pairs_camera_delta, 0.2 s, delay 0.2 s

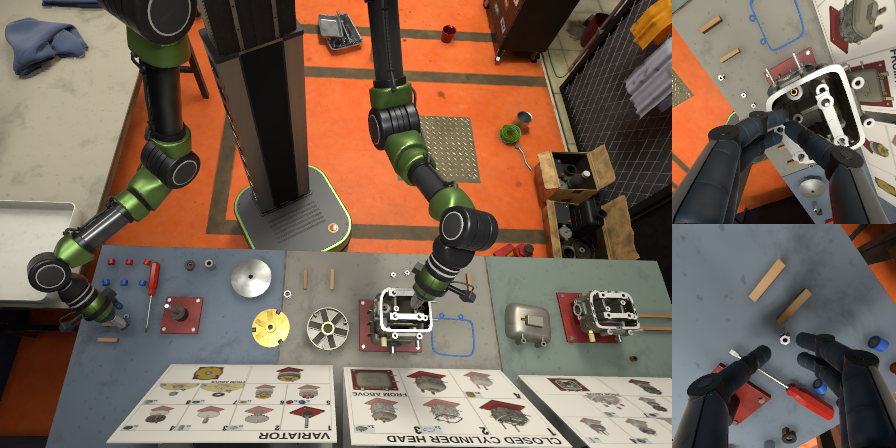R -564 236 997, -4 41 91, -74 -63 25, 25, tips 0 -22 145, 12 20 147, -12 20 147. L 185 152 847, -3 40 92, -55 76 -35, 0, tips 0 9 146, 12 -6 146, -12 -8 146. Base. Camera 1080, 4 -41 -91

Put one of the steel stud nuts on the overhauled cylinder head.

R: position x=+0 y=+0 z=+0 grip=+1 thumb thumb_x=+0 thumb_y=+0 thumb_z=+1 index index_x=+0 index_y=+0 index_z=+0 middle middle_x=+0 middle_y=+0 middle_z=+0 | L: position x=+1 y=-3 z=+2 rotation rx=-2.3 ry=+18.1 rz=+41.7 grip=+1 thumb thumb_x=+0 thumb_y=-8 thumb_z=-3 index index_x=+0 index_y=+5 index_z=-1 middle middle_x=+0 middle_y=+5 middle_z=-2 | base forward=+0 left=+0 turn_left=+0.0
